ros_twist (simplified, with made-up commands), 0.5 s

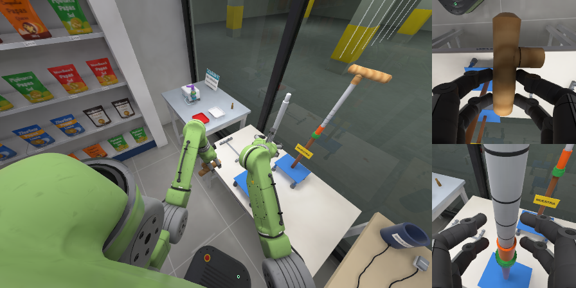R 598 1 1181, 85 -13 -51, -15 -99 1, 41, tips 19 -29 146, 18 28 146, -18 29 146, -18 -29 147. L 461 214 1062, 15 -21 -96, 58 81 -9, 23, tips 19 20 145, 18 -20 146, -18 -19 146, -18 19 146. Base. Camera 104 34 1672, 60 28 -75, 42 -91 0

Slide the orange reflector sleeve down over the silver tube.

right_twist: {linear: {x: -0.004, y: 0.002, z: 0.001}, angular: {x: 0.00, y: 0.00, z: 0.00}}
right_gripper: {position: 0.044}
right_thumb: {thumb_x: 0.000, thumb_y: 0.000, thumb_z: 0.000}
right_index: {index_x: 0.000, index_y: 0.000, index_z: 0.000}
right_middle: {middle_x: 0.000, middle_y: -0.003, middle_z: 0.000}
right_ring: {ring_x: 0.000, ring_y: 0.003, ring_z: 0.001}
left_twist: {linear: {x: 0.125, y: 0.054, z: 0.202}, angular: {x: -0.61, y: -0.29, z: 0.80}}
left_gripper: {position: 0.009}
left_thumb: {thumb_x: 0.000, thumb_y: 0.000, thumb_z: 0.000}
left_index: {index_x: 0.000, index_y: 0.002, index_z: -0.001}
left_middle: {middle_x: 0.000, middle_y: 0.000, middle_z: 0.000}
left_ring: {ring_x: 0.000, ring_y: 0.000, ring_z: 0.000}
cmd_vel: {linear: {x: 0.000, y: 0.000}, angular: {z: 0.000}}
